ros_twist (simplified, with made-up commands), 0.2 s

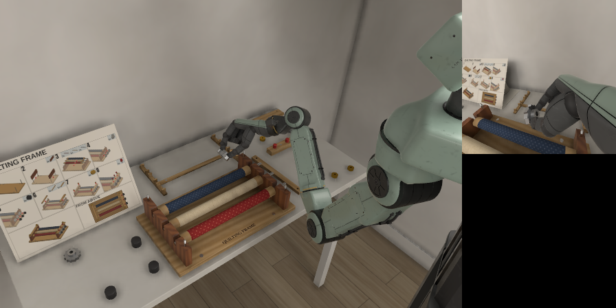R 625 -185 1016, 28 59 -75, 95 -31 12, 8, tips 19 39 148, 21 76 151, 8 54 76, -14 51 67. Base. Camera 55 718 1871, 41 -66 -63, -83 -55 4

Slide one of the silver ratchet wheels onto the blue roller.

twist: {linear: {x: -0.080, y: -0.206, z: -0.080}, angular: {x: 0.45, y: 0.12, z: -0.02}}
gripper: {position: 0.000}
thumb: {thumb_x: 0.000, thumb_y: 0.000, thumb_z: 0.000}
index: {index_x: 0.000, index_y: 0.000, index_z: 0.000}
middle: {middle_x: 0.000, middle_y: 0.000, middle_z: 0.000}
ring: {ring_x: 0.000, ring_y: 0.000, ring_z: 0.000}
cmd_vel: {linear: {x: 0.000, y: 0.000}, angular: {z: 0.00}}
